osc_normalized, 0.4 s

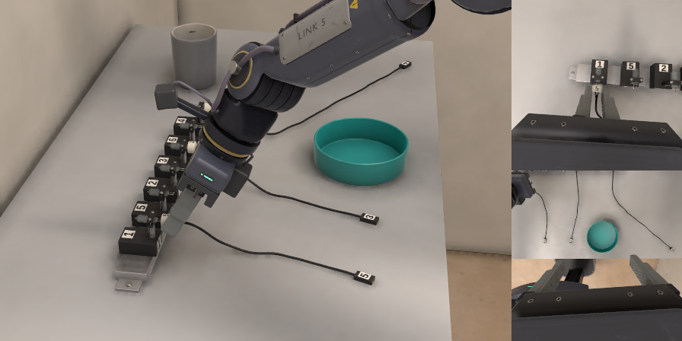R 415 -303 324, 0 0 -100, 0 -100 0, 110. L 628 -75 62, 50 4 -86, -8 -99 -10, 16. Camera 471 774 671, 6 -85 -53, -100 -7 0

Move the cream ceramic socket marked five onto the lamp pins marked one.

[0.000, 0.000, 0.000, 0.000, 0.000, 0.000, -1.00, 0.040, 0.000, 0.000, 0.000, 0.000, 0.000, 0.99]
